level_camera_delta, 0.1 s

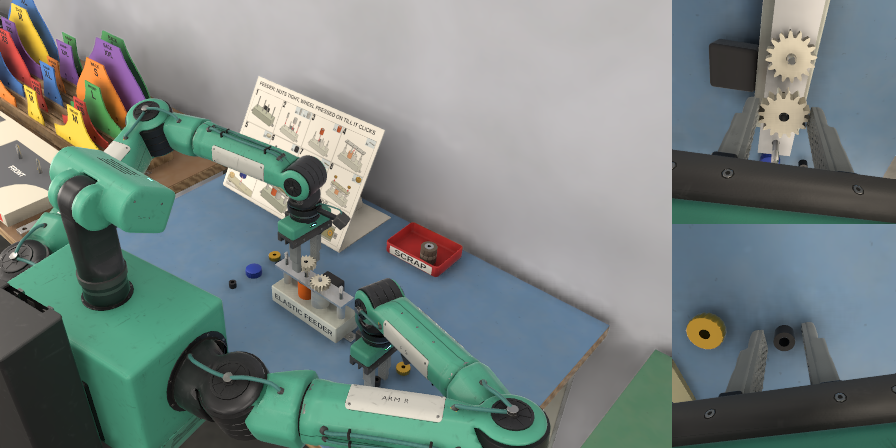R 84 1060 920, 1 100 0, -69 1 -73, 32. L -61 933 1136, 0 100 0, -70 0 -71, 43. Base. Camera 1924, 0 59 81, 100 0 0

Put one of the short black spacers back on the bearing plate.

R500500500 L499510500500500500494 B500500500
